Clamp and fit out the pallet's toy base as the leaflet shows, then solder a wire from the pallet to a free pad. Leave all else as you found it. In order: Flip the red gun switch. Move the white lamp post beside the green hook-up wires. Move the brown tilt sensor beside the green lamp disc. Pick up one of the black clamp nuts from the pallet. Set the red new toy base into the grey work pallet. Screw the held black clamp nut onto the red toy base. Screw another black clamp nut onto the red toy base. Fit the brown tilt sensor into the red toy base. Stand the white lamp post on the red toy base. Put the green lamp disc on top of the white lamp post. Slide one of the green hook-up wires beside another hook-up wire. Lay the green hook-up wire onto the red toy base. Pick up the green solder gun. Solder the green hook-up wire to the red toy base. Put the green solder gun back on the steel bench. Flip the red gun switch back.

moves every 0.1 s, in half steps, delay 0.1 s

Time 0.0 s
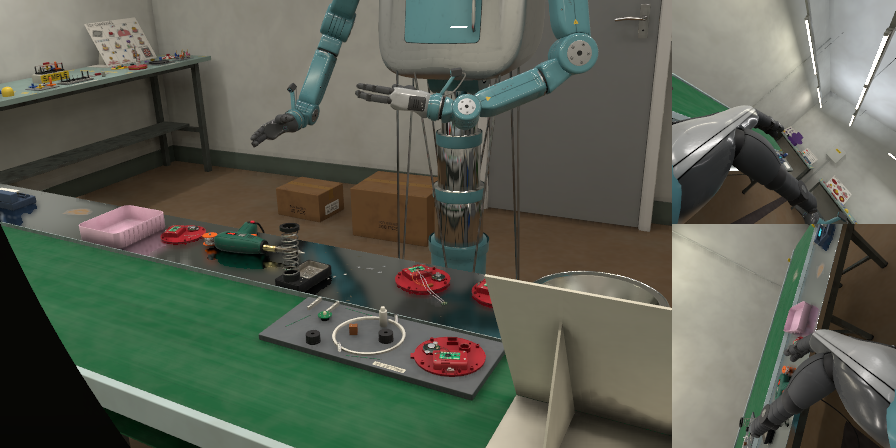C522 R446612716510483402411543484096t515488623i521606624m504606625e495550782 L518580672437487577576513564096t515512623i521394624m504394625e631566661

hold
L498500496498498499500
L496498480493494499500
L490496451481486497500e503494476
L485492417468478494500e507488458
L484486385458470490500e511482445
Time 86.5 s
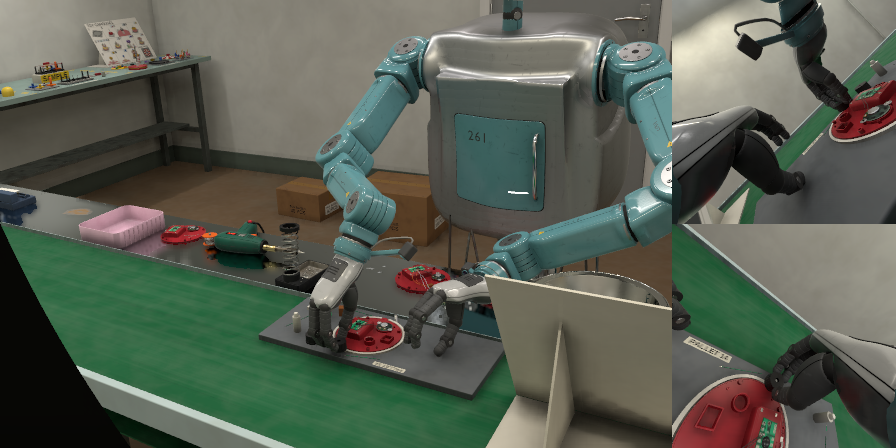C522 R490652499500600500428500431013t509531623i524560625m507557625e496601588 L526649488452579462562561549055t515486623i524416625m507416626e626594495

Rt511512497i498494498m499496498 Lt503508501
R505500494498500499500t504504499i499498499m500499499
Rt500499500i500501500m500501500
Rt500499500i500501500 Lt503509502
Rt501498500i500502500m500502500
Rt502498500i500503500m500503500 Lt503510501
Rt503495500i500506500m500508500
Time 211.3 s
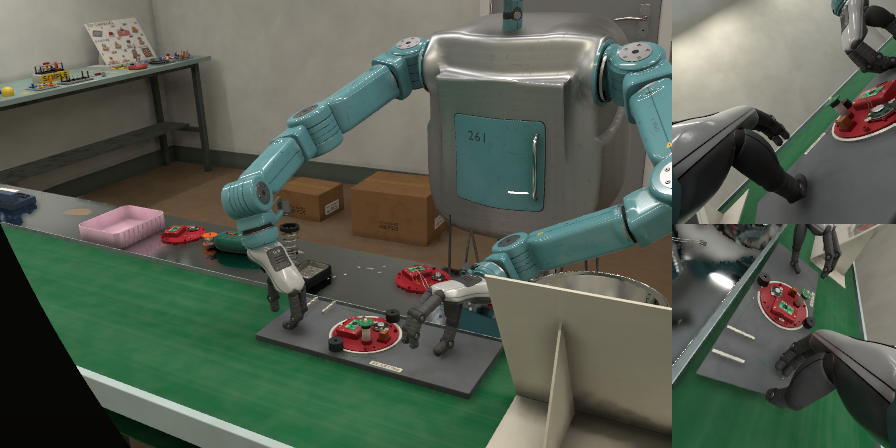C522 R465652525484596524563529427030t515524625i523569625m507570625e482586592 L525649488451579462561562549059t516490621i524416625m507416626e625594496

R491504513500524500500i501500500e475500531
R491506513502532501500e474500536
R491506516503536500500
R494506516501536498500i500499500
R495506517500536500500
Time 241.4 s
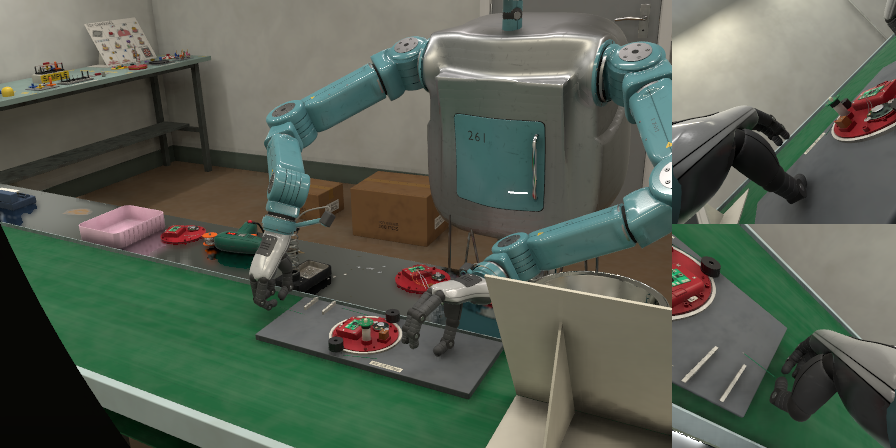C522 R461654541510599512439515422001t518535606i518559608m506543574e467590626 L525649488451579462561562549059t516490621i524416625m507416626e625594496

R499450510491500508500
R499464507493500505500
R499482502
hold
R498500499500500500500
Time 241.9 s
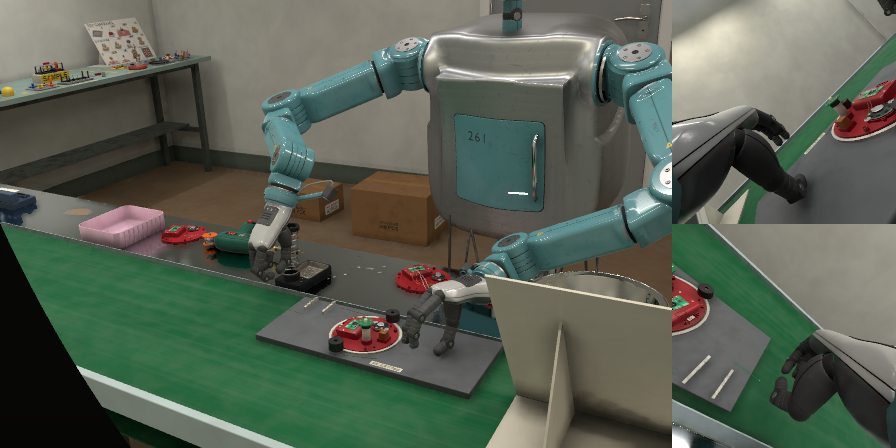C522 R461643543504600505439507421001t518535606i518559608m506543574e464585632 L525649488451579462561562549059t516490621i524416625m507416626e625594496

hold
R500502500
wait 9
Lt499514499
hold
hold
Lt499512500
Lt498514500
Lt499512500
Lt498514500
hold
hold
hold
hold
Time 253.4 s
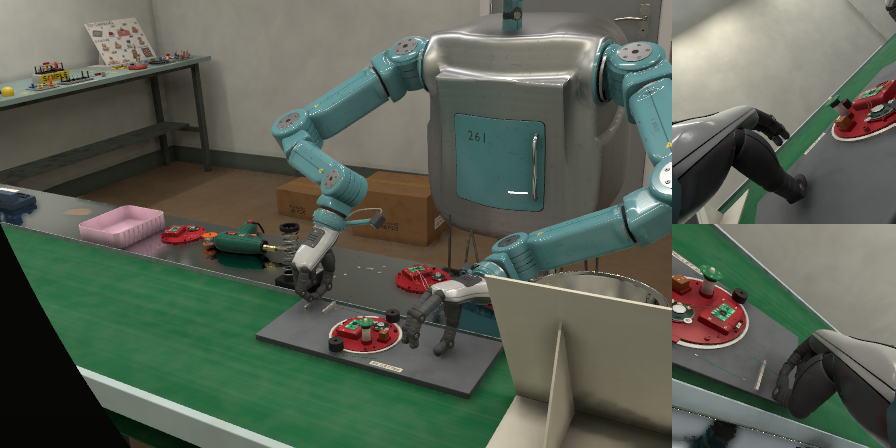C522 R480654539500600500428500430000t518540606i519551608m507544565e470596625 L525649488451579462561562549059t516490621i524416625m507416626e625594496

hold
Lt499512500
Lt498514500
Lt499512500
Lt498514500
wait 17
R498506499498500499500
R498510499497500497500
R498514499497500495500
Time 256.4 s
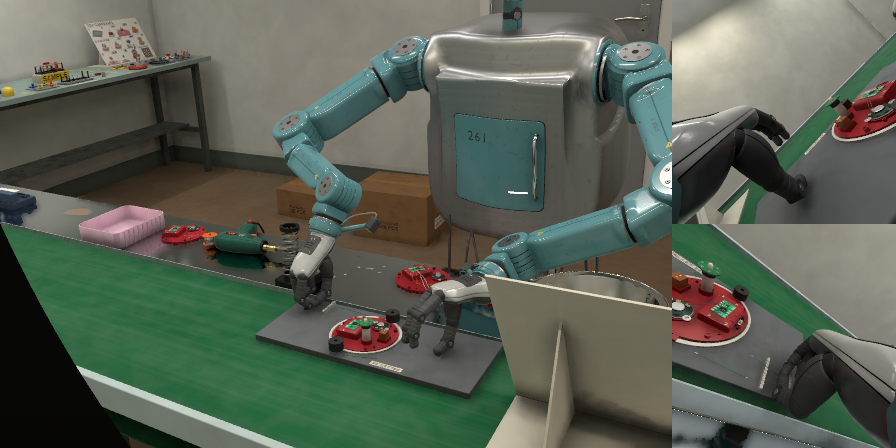C522 R479658539506600496428502430000t518540606i519551608m507544565e470597627 L525649488451579462561562549059t516491621i524416625m507416626e625594496

hold
hold
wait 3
Rt500501499i500500499m500499503 L505488507501500496500
Rt500499500i500502500m500498504 L504460517504498493500e501472487
R500500500t500494500i499507500m500497505 L505442534508496488500t500508499e492464485
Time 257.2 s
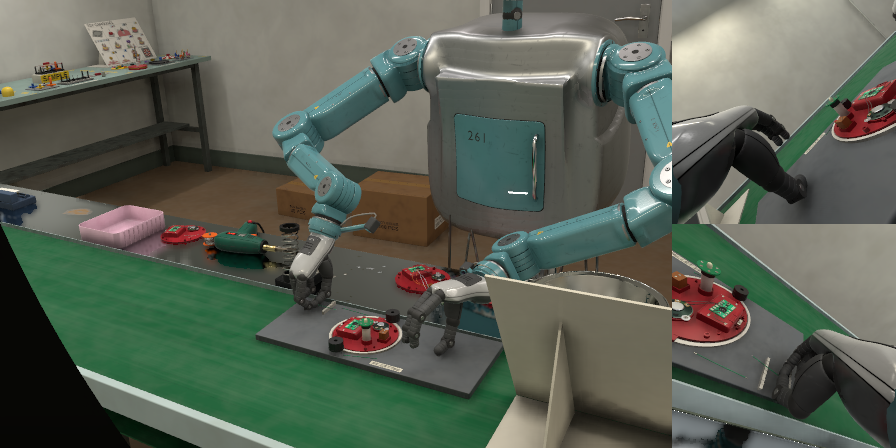C522 R479658539506600496428502430000t518540606i519551608m507544565e470597627 L526648488453580463562560550064t515495622i524416625m507416626e626593495

R500496500m500500506 L506446551512494484500t500494503e486464488
R499472502502496501500t500497501 L507460549513494485500t500490503e483474493
R496446502504490501500i500502500m499501504 L505472537511496488500t500490503
R490438502507478501500i500501500 L503486518t501492501
R487442502510468501500m500501501e479452506
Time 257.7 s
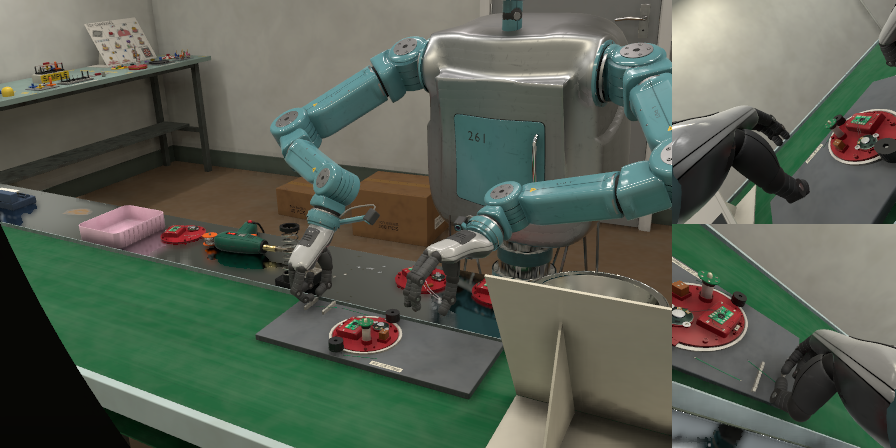C522 R479652539505600498431502428000t518535606i518558608m507543573e469594627 L528637499464588469566548558063t515494624i524416625m507416626e623586492

R487454502510470501500 L500500500
R490468502507476501500 Lt500499500
R493484502504486501500
hold
hold
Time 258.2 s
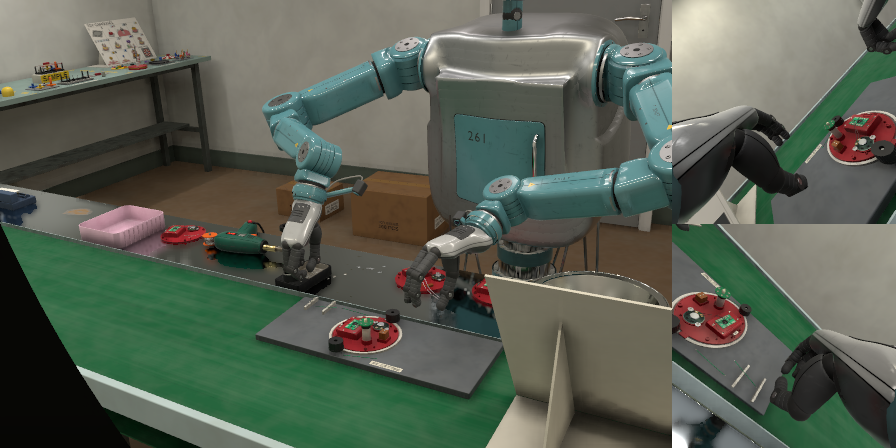C522 R476641540503600505449506414001t518536607i518559608m507544574e465586628 L528636500464588469566547558059t515490624i524416625m507416626e622585492

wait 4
Lt500501500i500499500m500501500
Lt500505501i498493501m499512496
Lt500513501i495488501m498530480
Lt500518499i492482499m499536462
Lt500516498m501526459
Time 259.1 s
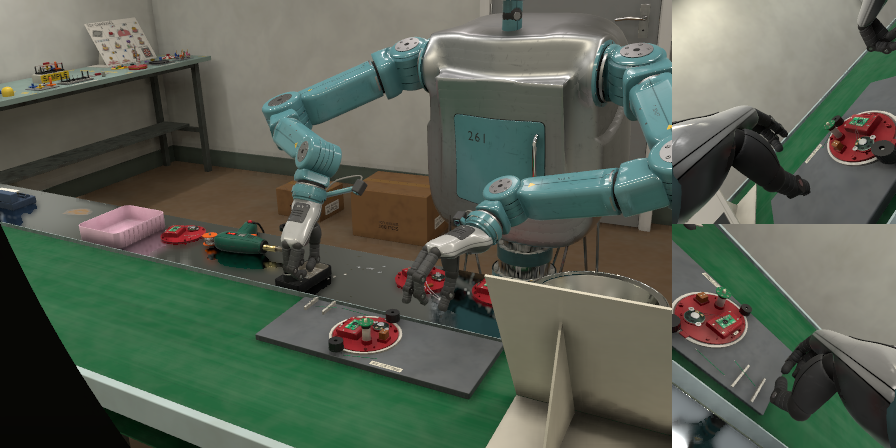C522 R476641540503600506449507414001t518536607i518559608m507544574e465586628 L528636499464588469566547558062t515499625i521406626m505438614e622585492

Lt500510498i496491498
Lm501503488
Lm500501494
Lm500500495
hold
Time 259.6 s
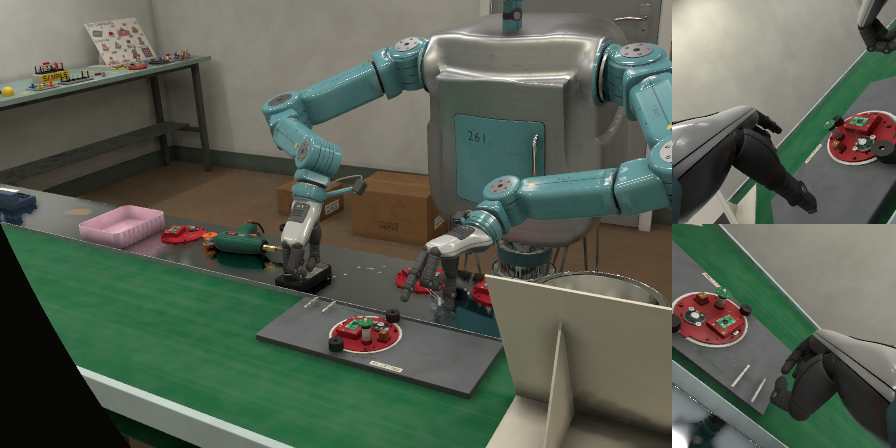C522 R476641540503600506449507414001t518536607i518559608m507544574e465586628 L528636499464588469566547558071t515512623i516394623m506457577e622585492

hold
hold
R475488507499484502500 L477504517505496494500t500498501i499509502
R448478513497466500500 L453510536512494489500t500492501i499515502
R425470522496452499500 L433514553517492483500t500489501i500517496e407506524
R418464524494446500500 L424516559519490482500t500487501i500513492e395504535
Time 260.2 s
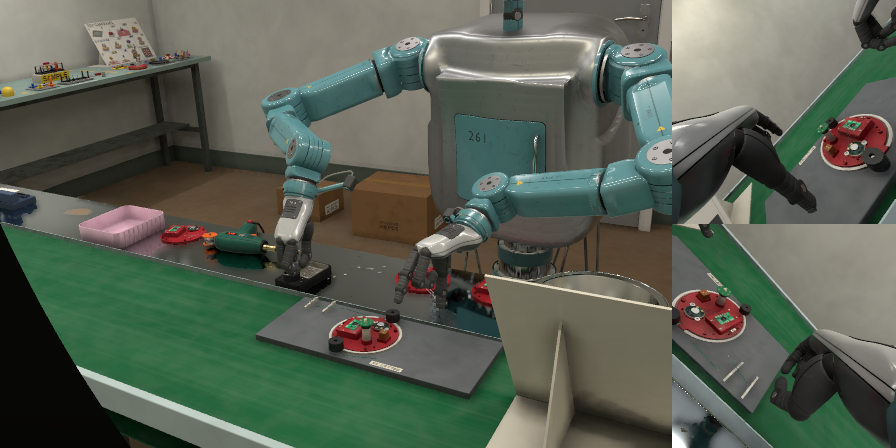C522 R471639541502600505460506409001t518536607i518559608m507544574e464583632 L523637503468591472567542561066t515510624i515402625m506456574e615586494

R421464521493450502500 L419514562519490482500i501511485e392506547
R430470516493456502500 L420516563520490480500t500495499i501511487e397506556
R447476512496464502500 L422518562520488480500t500499497i501510491e402506563
R464482511497474500500 L423516560519488482500t500495493i501510496e410504570
R481490507497486500500 L431514554517492483500t500490486i501509499e422502570
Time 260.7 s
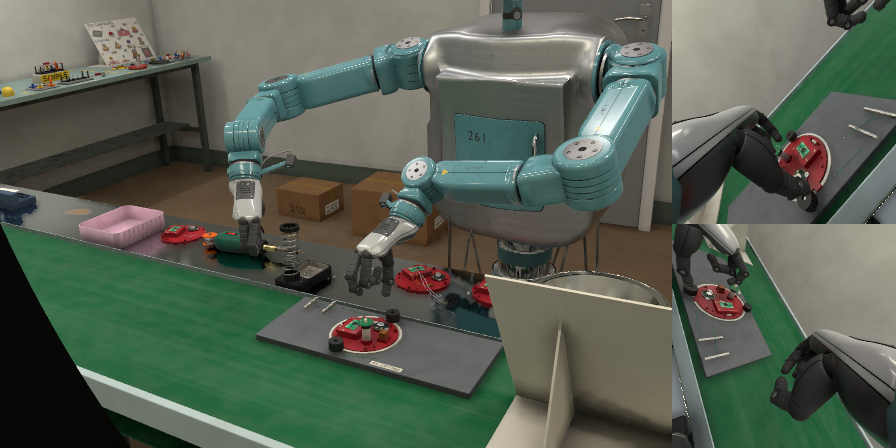C522 R452631546500600501501501400001t518536607i518559608m507544574e462577640 L503642520488598487565518574041t515496624i516424609m506456574e588588507

L441512546515492486500t501489484i502512500e438498568
L454510534511494491500t501490487i502511500
R501502498 L468508525508496494500t501491494i501505500
L484504512t501490498i500504500
Lt501489500
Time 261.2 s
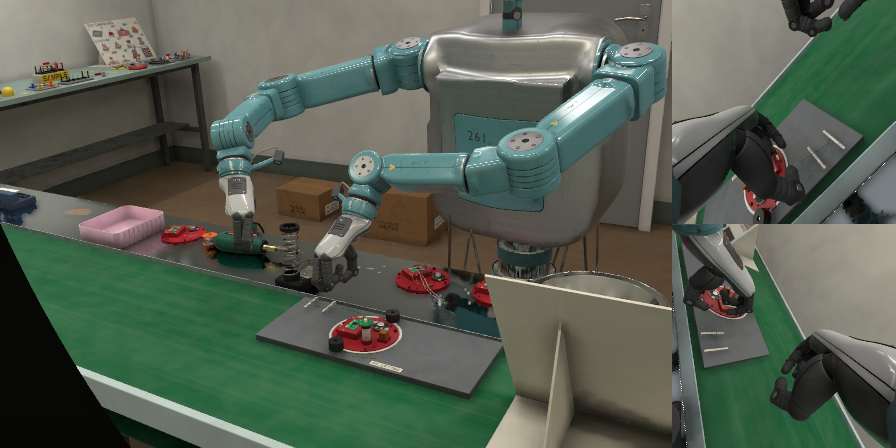C522 R449629546500600499507499400001t518536607i518559608m507544574e462577640 L489645532500600499561500579018t516481607i519439608m506456574e572588523

Lt501490500
Lt501490500
Lt500501499i501503499
Lt500502500i500501500
Lt500499500
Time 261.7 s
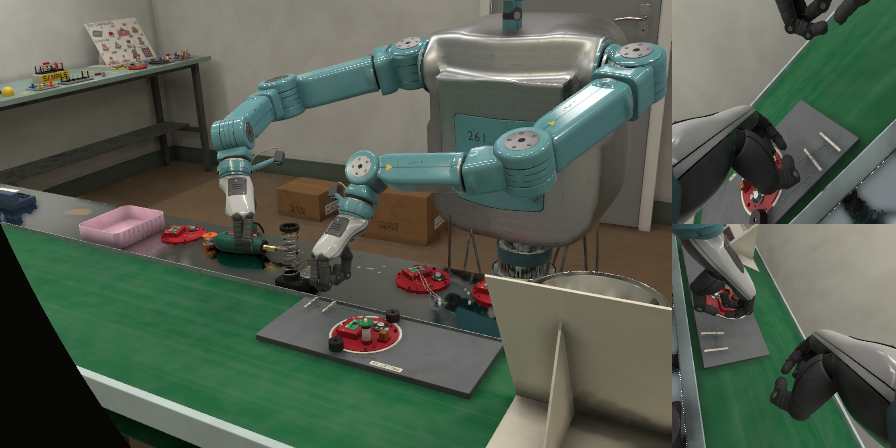C522 R449629546500600499507499400001t518536607i518559608m507544574e462577640 L488645532500600500561500579003t518468607i518441608m506456574e571588524

hold
Lt500495500i500499500
Lt500498498i500502498
Lt500498500i500499500
Lt500499500
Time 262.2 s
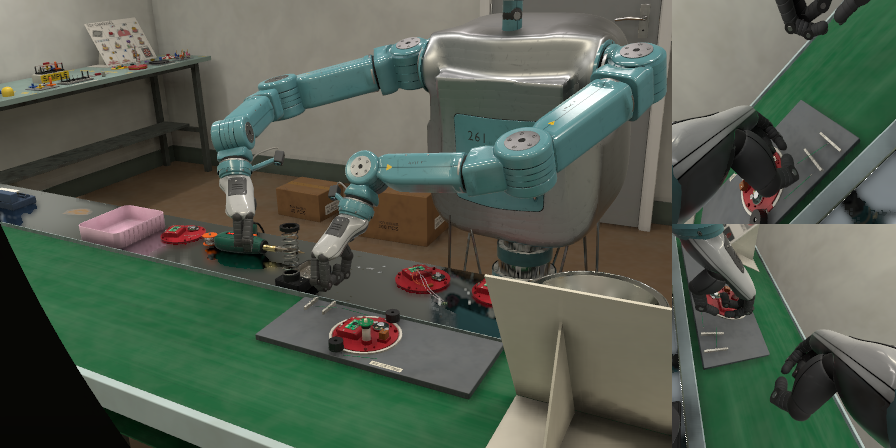C522 R449629546500600499507499400001t518536607i518559608m507544574e462577640 L488645532500600500561500579001t518466606i518443607m506456574e571588524

Li500499501
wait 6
R499500502
hold
hold
hold
L498518499
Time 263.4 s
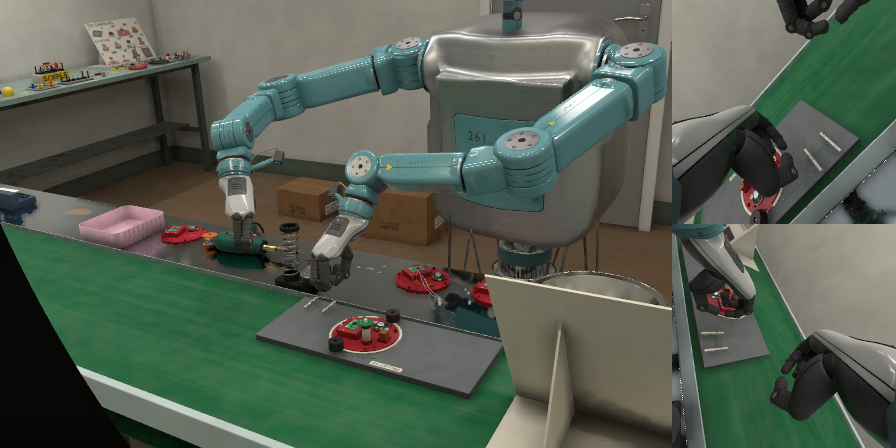C522 R449629546500600499507499400001t518536607i518559608m507544574e462577640 L488645532500600500561500579001t518465607i519441608m506456574e571588524

L497534497
L497538500
L497534500
L498528499
L500524500
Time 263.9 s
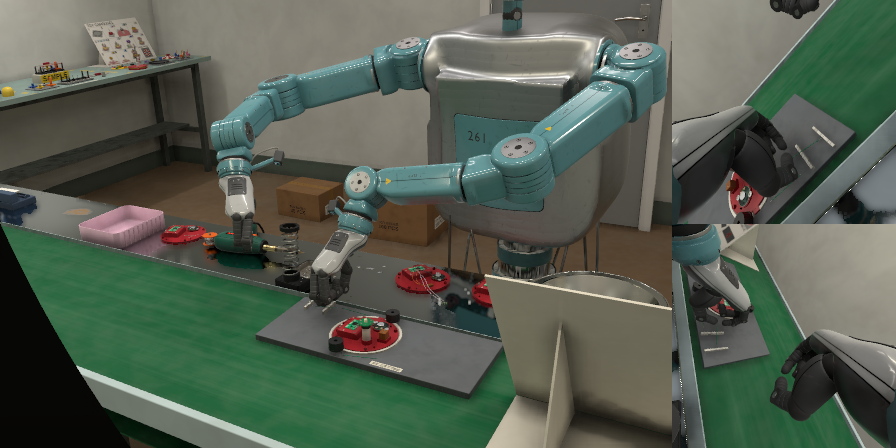C522 R449629546500600499507499400001t518536607i518559608m507544574e462577640 L487653532500600500561500579001t518465607i519441608m506456574e571591527

L500518500
L500514500
hold
hold
hold
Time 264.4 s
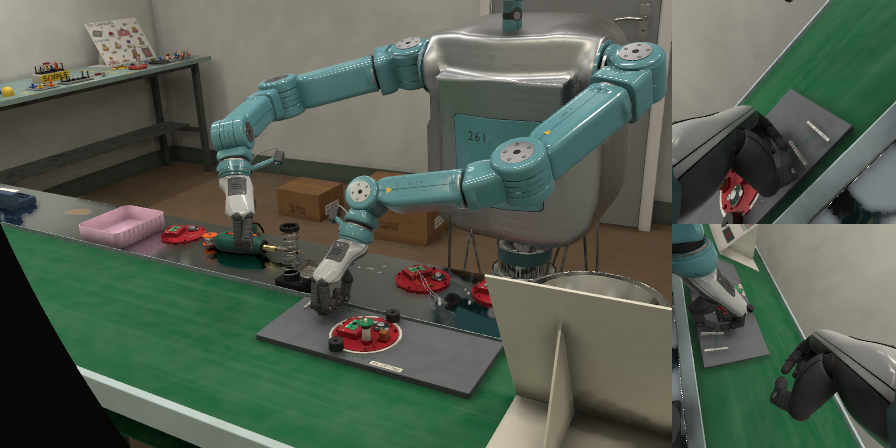C522 R449629546500600499507499400001t518536607i518559608m507544574e462577640 L487657532500600500561500579001t518465607i519441608m506456574e571593528

hold
Lt500498500i500503500
Lt500496500i500505500
Lt500496500
Li501505500
Lt500497500
Lt500496500
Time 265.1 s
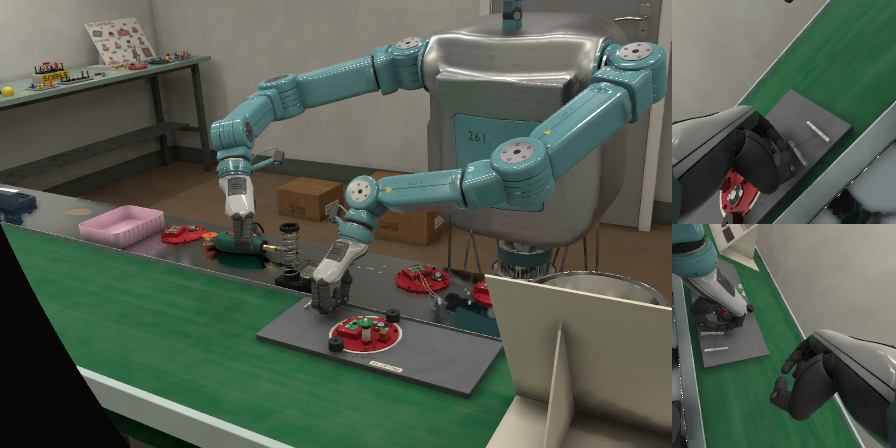C522 R449629546500600499507499400001t518536607i518559608m507544574e462577640 L487657532500600500561500579000t518461607i519447608m506456574e571593528

Lt500501499
Lt500499498i500503498m500500499
Lt500497497i500505497m500500497
L500498500
L503480500497502503500t501496499i501504498m500500497
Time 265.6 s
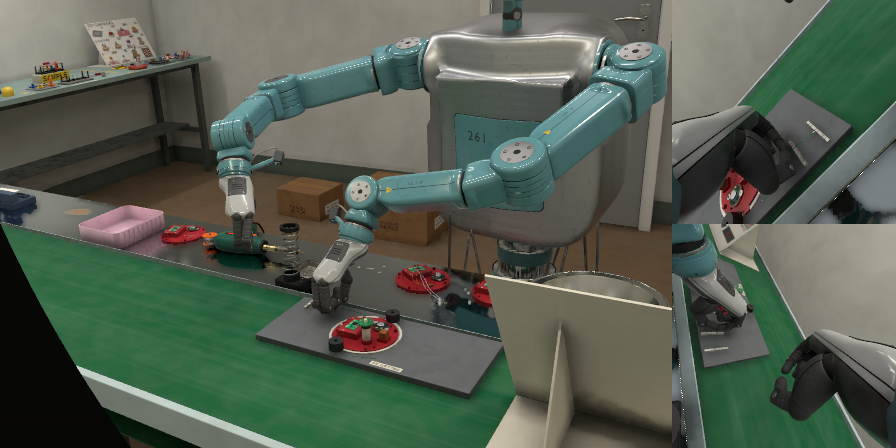C522 R449629546500600499507499400001t518536607i518559608m507544574e462577640 L487657532500600500561500579000t517460606i519449608m506456572e571593528

L504462498493506508500m500500497e514498475
L507460492487512512500m500500497e523502467
L508472491481518515500m500500497
L507482492481516515500m500500497
L505488497487512512500m500500497e519508482
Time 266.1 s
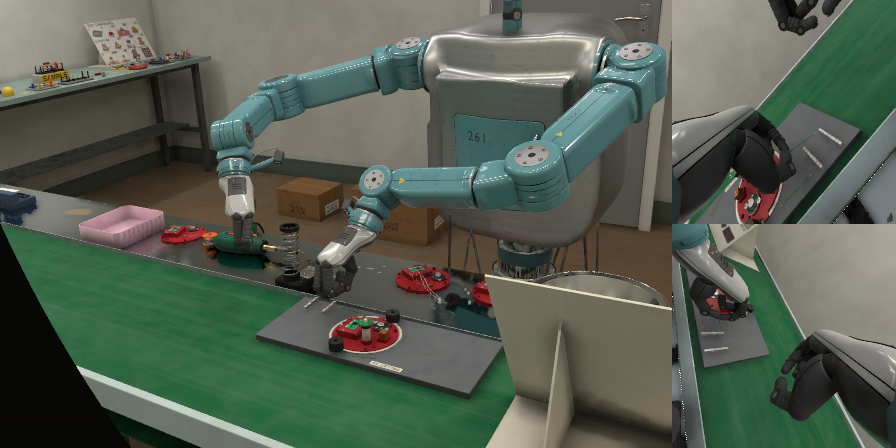C522 R449629546500600499507499400001t518536607i518559608m507544574e462577640 L489649530490599489568515572000t518459606i520449608m506456568e575593522

L504492498e514508491
L501498498499502502500m500499498
hold
hold
hold
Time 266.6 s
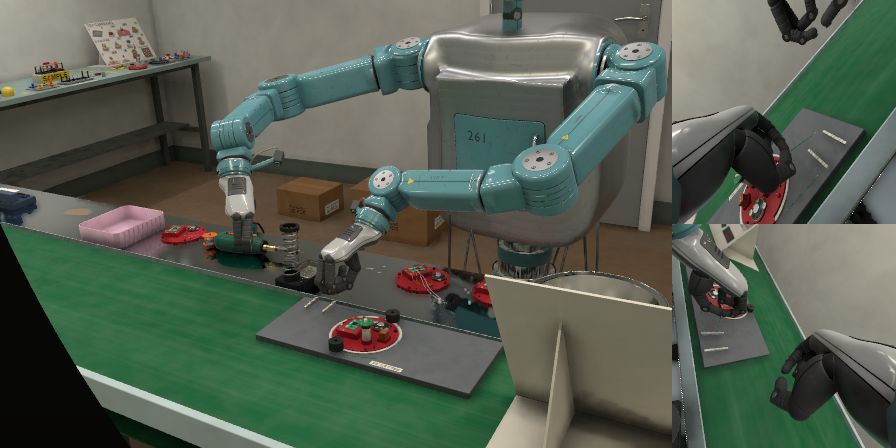C522 R449629546500600499507499400001t518536607i518559608m507544574e462577640 L489648529485598485570521568000t518459606i520449608m506455564e578594519

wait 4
Rt500496504i499504505m499500504
Rt500484514i498519516m499501520
Rt501468517i500536517m497522542
Rt499460512i503537510m497555545
Rt499471505i504524502m499554530
Rt498483499i503510499m501537509
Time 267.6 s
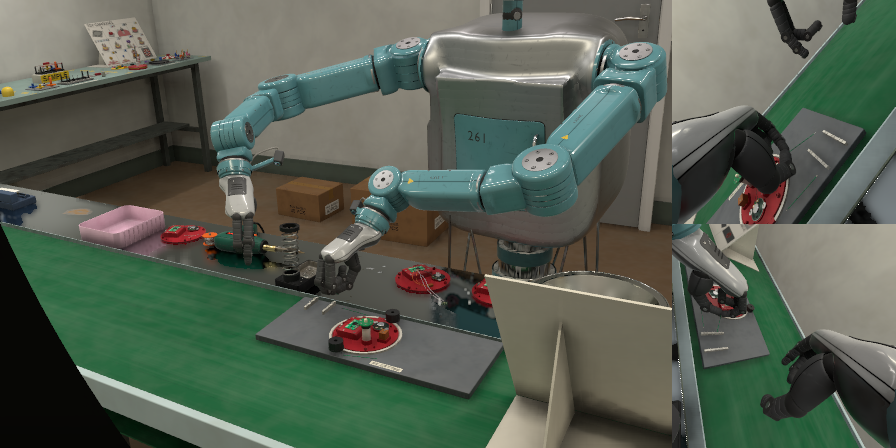C522 R449629546500600499507499400057t518506624i518593626m504563616e462577640 L489648529485598485570521568000t518459606i520449608m506455564e578594519

Rt498493498i502506498m501519500
Ri501504499
hold
hold
hold
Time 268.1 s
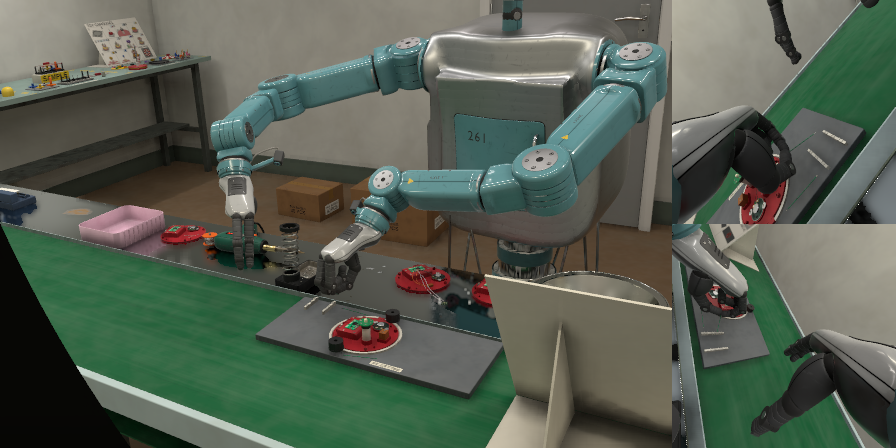C522 R449629546500600499507499400096t515488623i521606624m504606625e462577640 L489648529485598485570521568000t518459606i520449608m506455564e578594519

R495504530502488501500t500504501i500499500m500498500 L500476497498506499500
R489508565502478501500t500512501i500493501m500493500 L500458494495516496500
R485510590500470500500t500510501i500488501m500487500 L499468486488532492500
R484512600500464497500t500507501i500487501m500487501 L499492477482548487500
R481512603501462498500t500506500i500494500m500494500 L498506472479556484500e519468463
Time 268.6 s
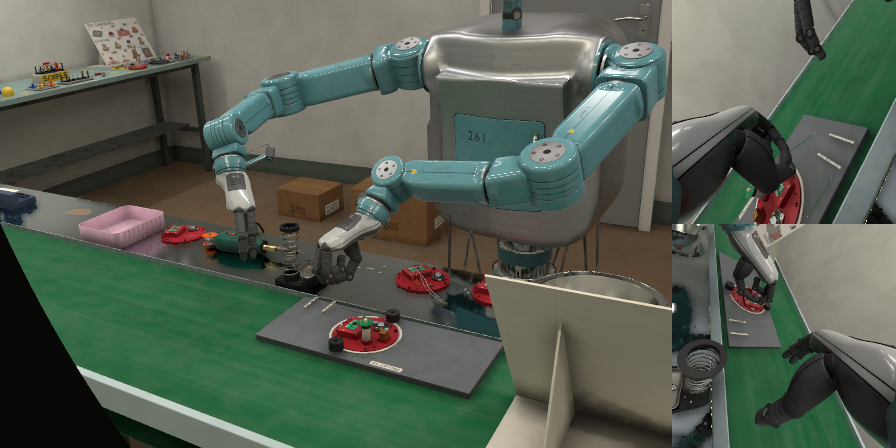C522 R447631561499600500524500403083t515498624i521596625m504597625e462576648 L489642527487597482582521554000t518459606i520449608m506455564e580591515

R480512608501462498500t500502500i500499500m499500500 L500508470479558484500e516464466
R482512609501460498500t500506500i500498500m500500499 L501506472481556486500e517464472
R480512608500460500500t500502500m500498500 L500506473481556486500e513464477
R481514606500462500500t500504500m500498500 L501508474481558486500e507462480
R481514606501462498500t500499500m500498500 L501508472479558484500
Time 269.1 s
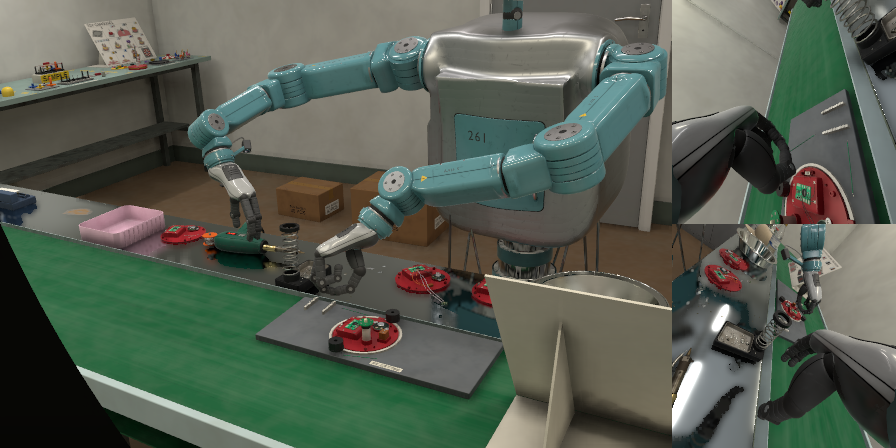C522 R441634589500600499557499418073t515504624i521591625m504592625e465574663 L489644519487594470599513501000t518459606i520449608m506455564e584582508

R480512608503462500500t500499500 L503506473479556484500
R480512608503462500500 L501508474481556486500
R482512602503464500500 L501508474482554484500
R483512595501466498500 L501504474482550487500
R485512590501468498500 L500504476484546488500
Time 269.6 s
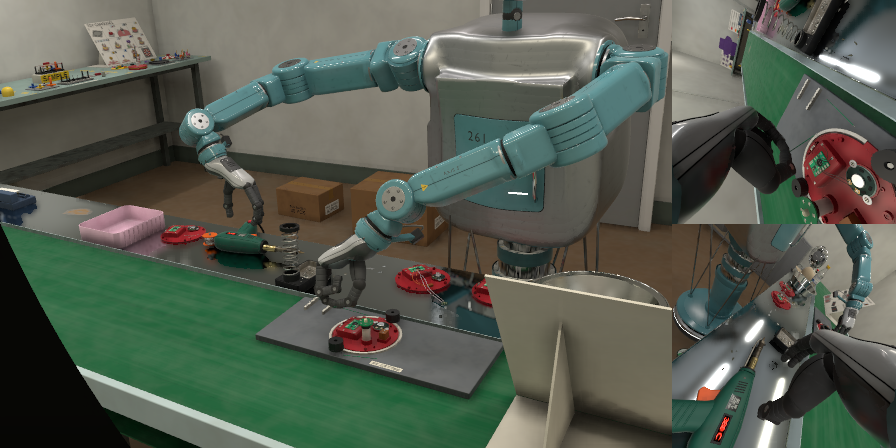C522 R436637617500600499581500441072t515503624i521590625m504591625e468572670 L489646512482590460587496451000t518459606i520449608m506455564e582571506

R487510582503470500500 L502506480484544488500
R489508567503474500500 L502506486488538489500
R490506550502482501500 L502504489491528492500
R495504530502490501500 L501502493494518495500
hold
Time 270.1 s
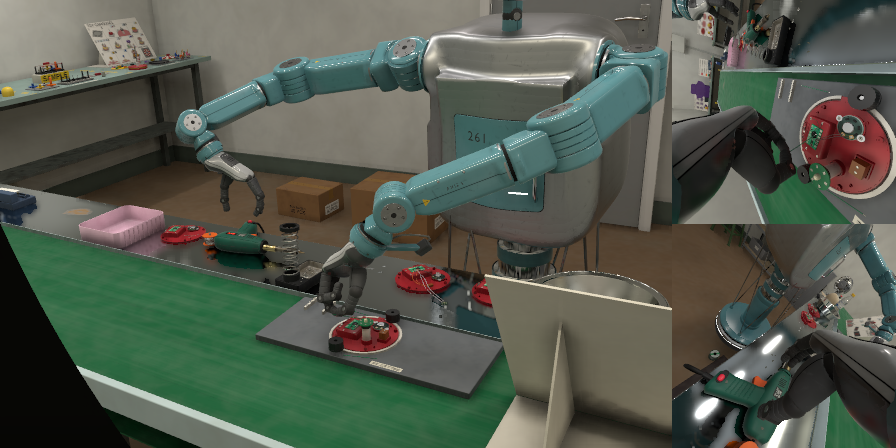C522 R433640635500600499592500461072t515503624i521590625m504591625e468572671 L489647507476587457566482427000t518459606i520449608m506455564e581574507

hold
hold
hold
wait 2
R498526499500496500500
R498550499500494500500
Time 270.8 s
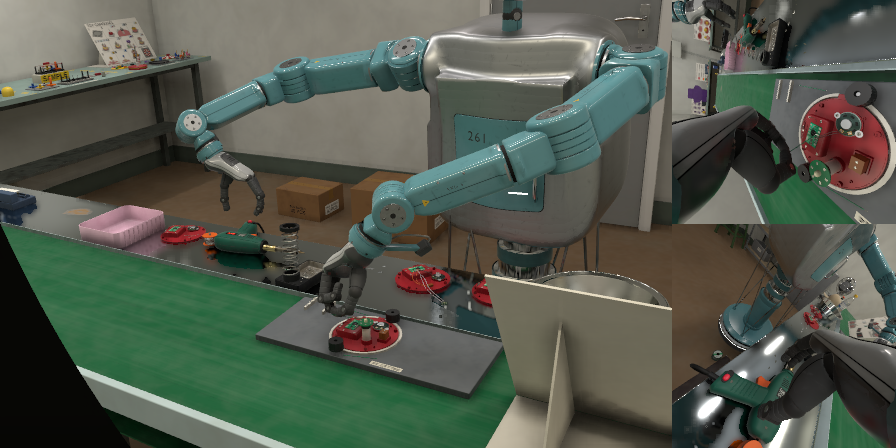C522 R433640636500600500592500462072t515503624i521590625m504591625e468572672 L489647507475587457564481426000t518459606i520449608m506455564e581574508

R500558497
R500554500500498500500e496518478
R500546500
R498538499
R500530500
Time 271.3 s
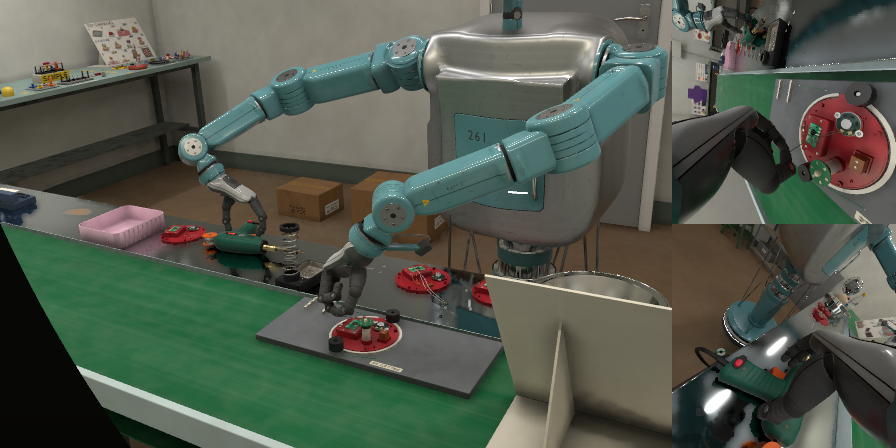C522 R433654635500600500593500464072t515503624i521590625m504591625e467578666 L489647507475587457564481426000t518459606i520449608m506455564e581574508

R500522500
hold
hold
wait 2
Rt500503500i500497500m500497500
Rt500505500i500495500m500495500
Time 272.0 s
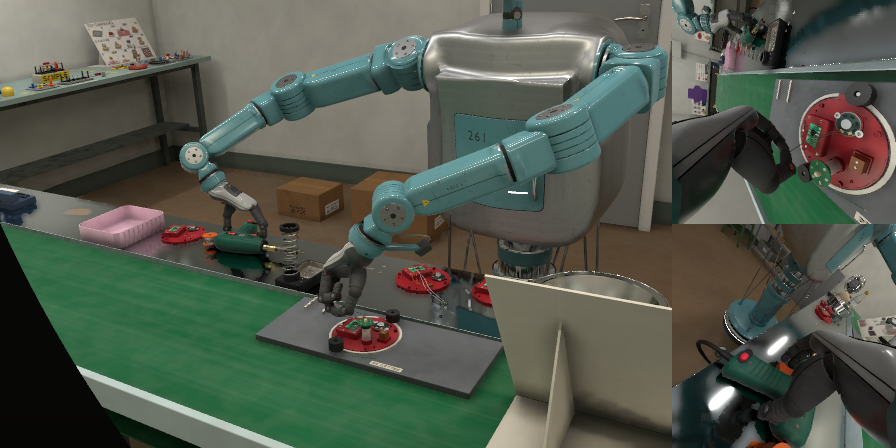C522 R433658635500600500593500464072t515503624i521590625m504591625e467581663 L489647507475587457564481426000t518459606i520449608m506455564e581574508

Ri500495500m500495500
Rt500505500i500495500m500495500
Rt500504500i500495500m500495500
Rt500504500i500495500m500495500
Rt500504500i500495500m500495500
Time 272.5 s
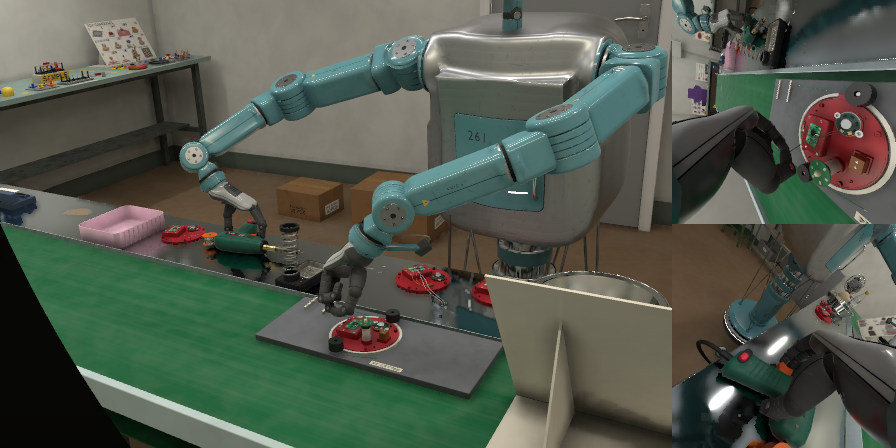C522 R433658635500600500593500464059t516510624i521583625m504584625e467581663 L489647507475587457564481426000t518459606i520449608m506455564e581574508

Rt500504500i500495500m500495500
Rt500499500i501500500m500500501
Rt500508500i500496500m500498500
Rt501517498i500490499m500495499
Rt501525496i499485498m500492498
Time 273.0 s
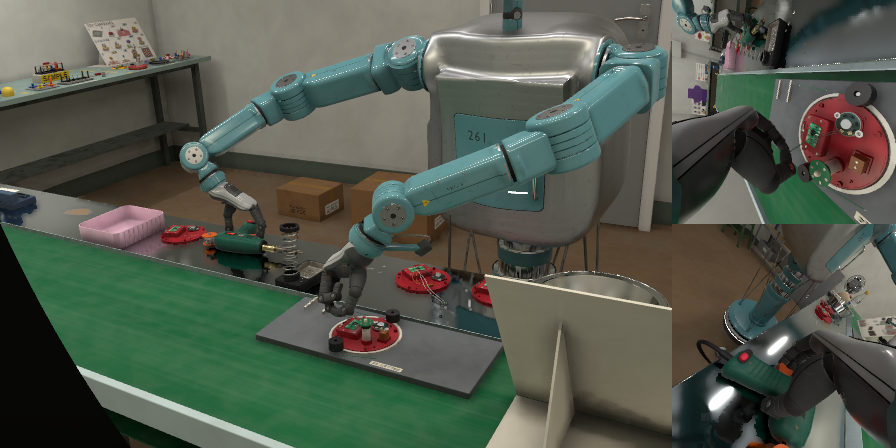C522 R433658635500600500593500464054t515512625i521580626m504581626e467581663 L489647507475587457564481426000t518459606i520449608m506455564e581574508

Rt501522496
R502500501t501522495i500483496m500490498
Ri500482496m500490498
R500500500
Rt501521495
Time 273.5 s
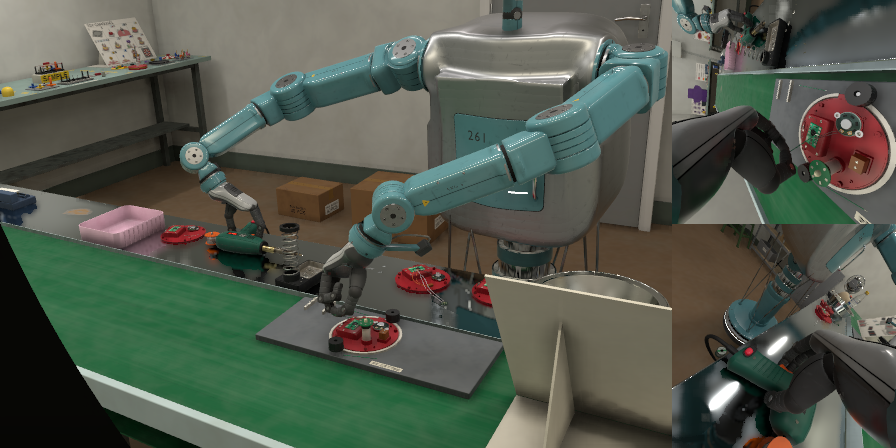C522 R433658635500600500593500464040t516520624i521575625m504576625e467581664 L489647507475587457564481426000t518459606i520449608m506455564e581574508

hold
hold
hold
hold
hold
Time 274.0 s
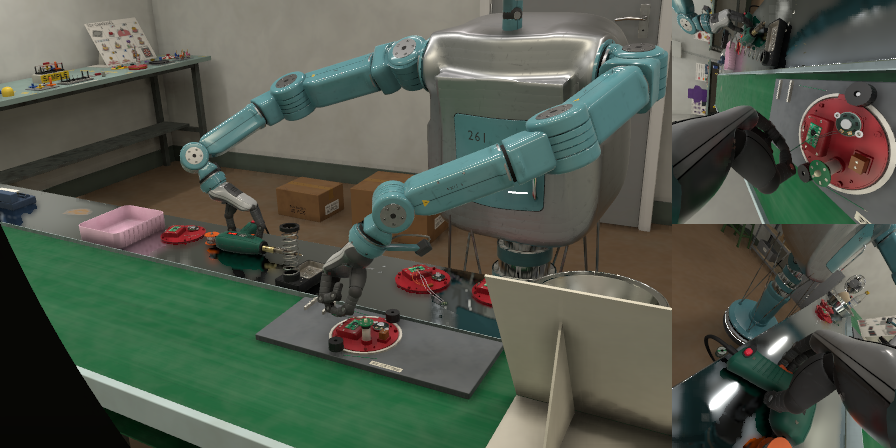C522 R433658635500600500593500464040t516520624i521574625m504575625e467581664 L489647507475587457564481426000t518459606i520449608m506455564e581574508

hold
R500470500
R500436500
R500408500
R500394500 L501500498
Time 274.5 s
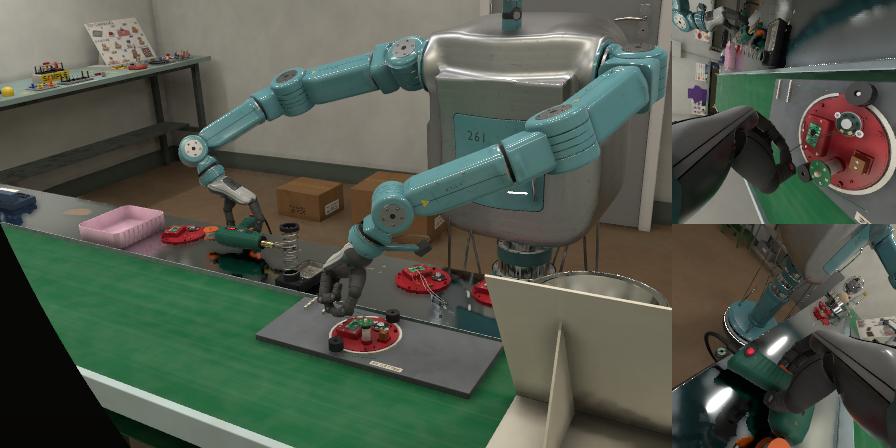C522 R433652635500600500593500464040t516519624i521574625m504575625e467577667 L489647507475587457564481426000t518459606i520449608m506455564e581574508

R500388500
R500390500
R501392498
R503392497
R513400485500504503500
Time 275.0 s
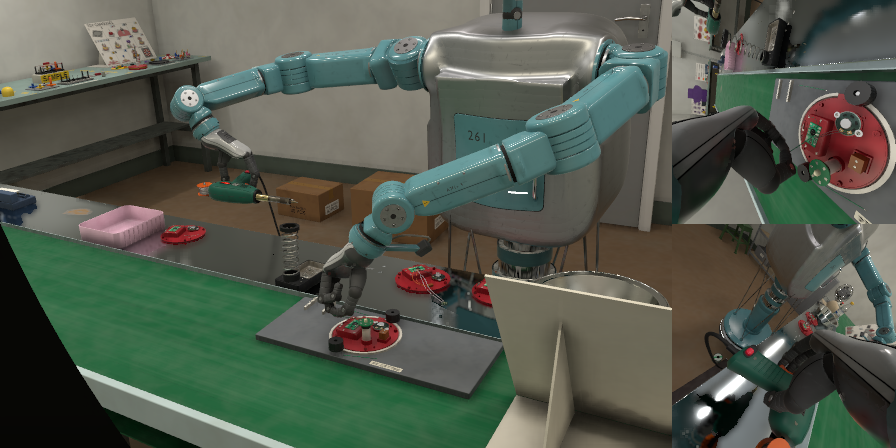C522 R433623635500600500593500464040t516519624i521574625m504575625e469567674 L489647507475587457564481426000t518459606i520449608m506455564e581574508

R528416468502508510500
R550448446503512518500
R568480426501516523500
R577496419503520524500
R577500416503520524500
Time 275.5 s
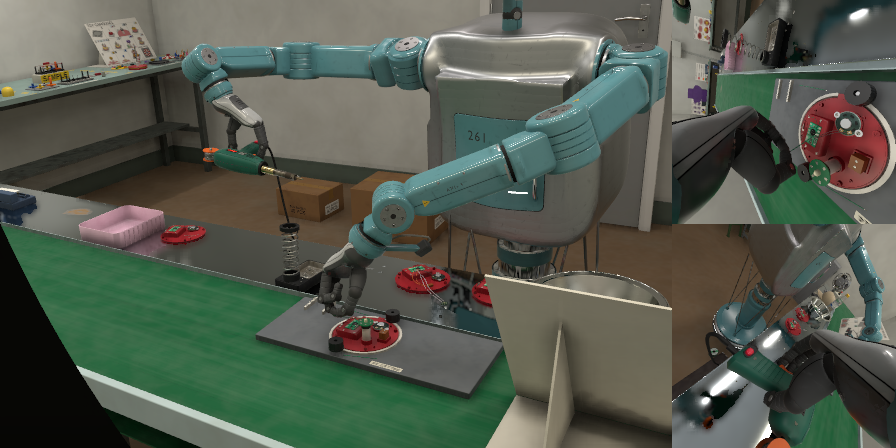C522 R442605625487599503589513457040t516519624i521574625m504575625e473562680 L489647507475587457564481426000t518459606i520449608m506455564e581574508

R577500416500520524500
R575500414500520524500
R575500414502520525500
R577500413502518525500e465518440
R577502416502518525500e461522420
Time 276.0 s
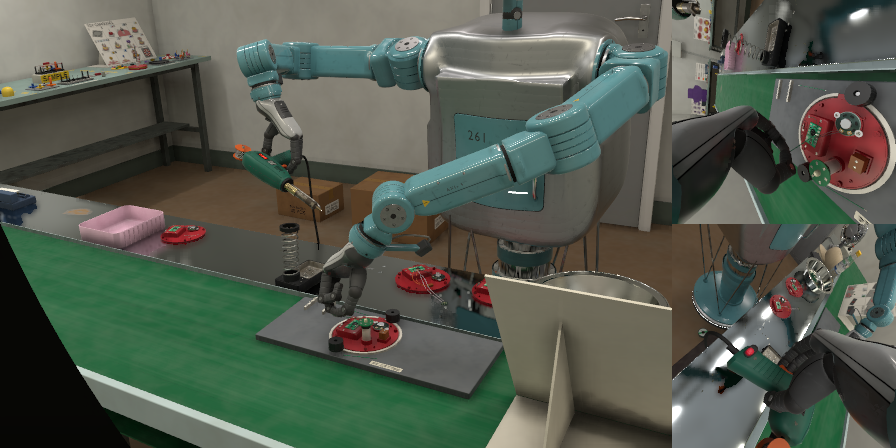C522 R462605603465593511574534442040t516519624i521574625m504575625e471563677 L489647507475587457564481426000t518459606i520449608m506455564e581574508

R575500414502520525500e459524392
R577502416503520524500e463526369
R575502417502520525500e475520353
R573510417502520525500e489518346
R569522422501518523500e503508354
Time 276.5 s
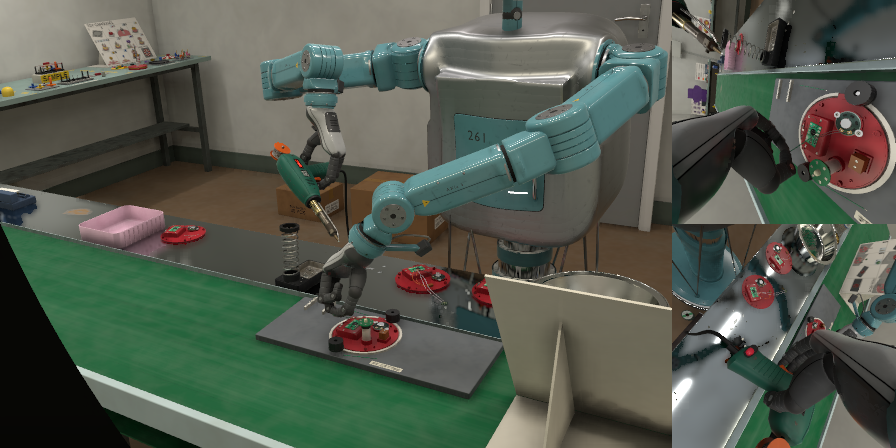C522 R481606581447582522552552432040t516519624i521574625m504575625e461569646 L489647507476587457564481426000t518459606i520449608m506455564e581574508

R549554444501512514500e511512403
R526582464499506507500e511528454
R515584468
R514566459
R514544459
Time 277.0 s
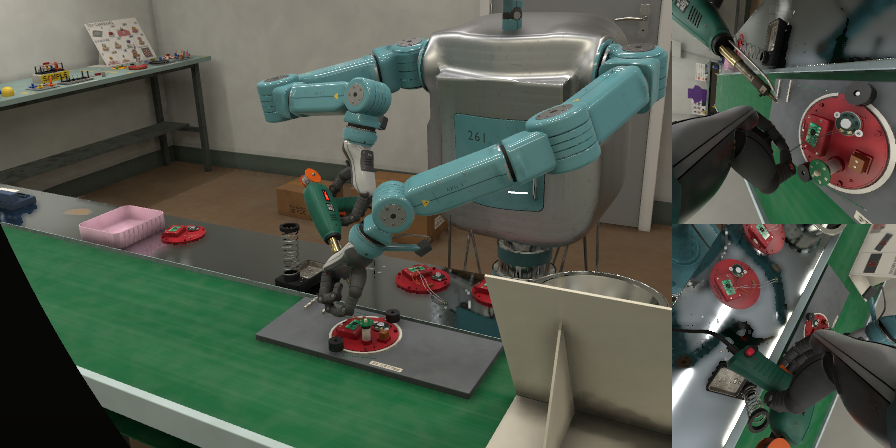C522 R492621567439574528538558428040t516519624i521574625m504575625e464575622 L489647507475587457564481426000t518459606i520449608m506455564e581574508

R511530470
R505514483
hold
hold
hold
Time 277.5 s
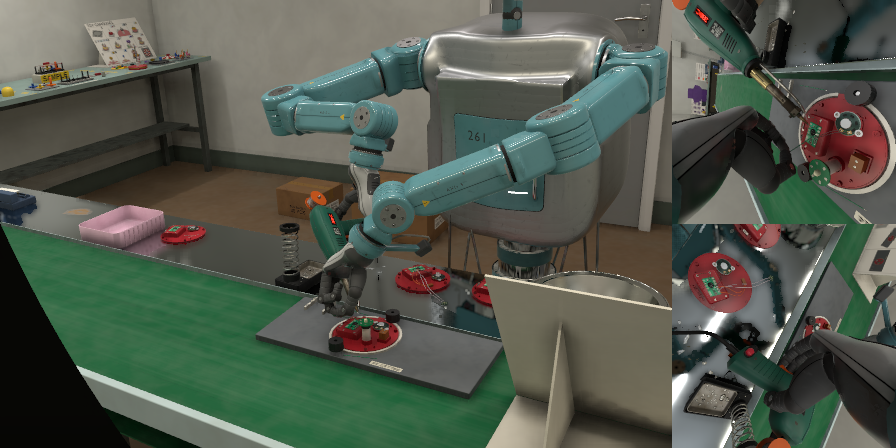C522 R494628560440575528539558429040t516519624i521574625m504575625e466579616 L489647507475587457564481426000t518459606i520449608m506455564e581574508

hold
hold
hold
hold
hold
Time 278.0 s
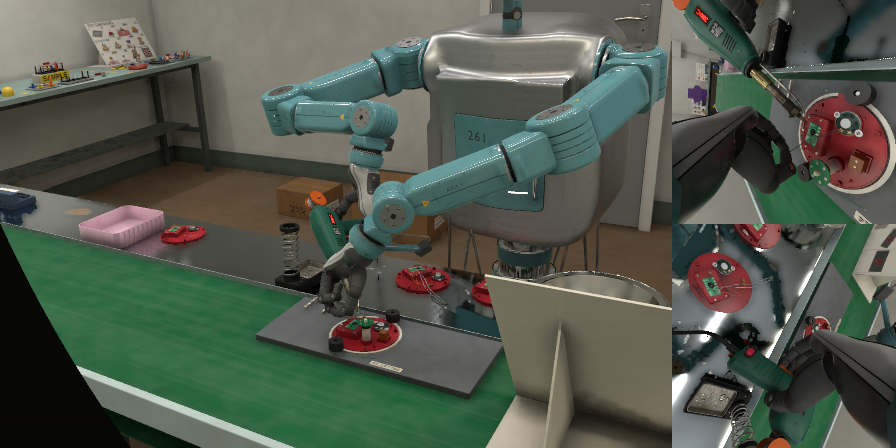C522 R494628560440575528539558428040t516519624i521574625m504575625e466579617 L489647507475587457564481426000t518459606i520449608m506455564e581574508

hold
hold
hold
hold
hold
